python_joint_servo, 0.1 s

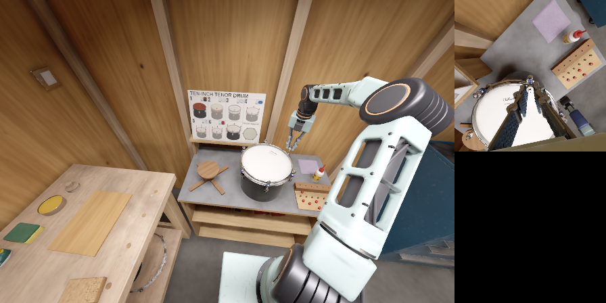R joints 35 49 39 75 -31 66 -146, 611 -128 265, 0 0 -100, -46 -89 0, 15. Torso joints 430. Base. Camera 0 144 808, 70 7 -71, 11 -99 0
arm.servo_j([0.607, 0.858, 0.673, 1.315, -0.544, 1.153, -2.550])
arm.gripper.move(0.015)
torso.move(0.430)
base.move(0.000, 0.000, 0.000)

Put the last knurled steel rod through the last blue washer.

arm.servo_j([0.605, 0.874, 0.665, 1.328, -0.553, 1.126, -2.543])
arm.gripper.move(0.008)
